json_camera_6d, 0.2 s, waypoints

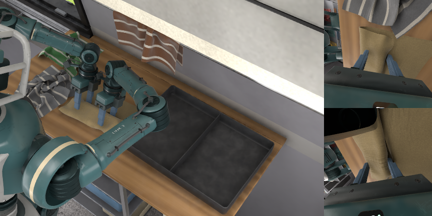R -200 39 1598, -23 81 54, 57 -34 75, 52. L -293 -19 1645, -22 81 54, 56 -35 75, 53. Base. Camera 1290, 0 -63 -78
{"right": {"position": [-0.200, 0.039, 1.598], "rotation": [-0.790, -0.479, 0.383, 0.569, -0.342, 0.747], "gripper": 0.052}, "left": {"position": [-0.293, -0.019, 1.645], "rotation": [-0.795, -0.473, 0.380, 0.564, -0.347, 0.749], "gripper": 0.053}, "base": [0.000, 0.000, 0.000]}

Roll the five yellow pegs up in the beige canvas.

{"right": {"position": [-0.196, 0.036, 1.602], "rotation": [-0.790, -0.475, 0.387, 0.581, -0.380, 0.720], "gripper": 0.055}, "left": {"position": [-0.289, -0.023, 1.647], "rotation": [-0.795, -0.471, 0.383, 0.576, -0.389, 0.719], "gripper": 0.055}, "base": [0.000, 0.000, 0.000]}
